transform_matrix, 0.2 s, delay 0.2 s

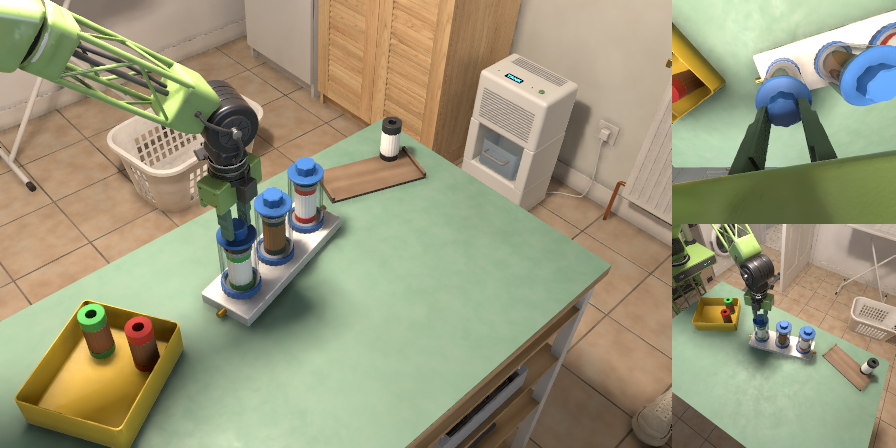R 904 -88 184, 1 -2 -100, 93 37 0, 36. Base. Camera 520 -896 1054, 43 58 -69, 82 -58 3
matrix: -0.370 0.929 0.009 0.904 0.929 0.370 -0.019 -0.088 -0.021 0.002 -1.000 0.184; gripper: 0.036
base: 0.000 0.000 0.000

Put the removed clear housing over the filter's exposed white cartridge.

matrix: 0.260 0.966 0.012 0.902 0.966 -0.260 -0.004 -0.087 -0.001 0.013 -1.000 0.184; gripper: 0.000
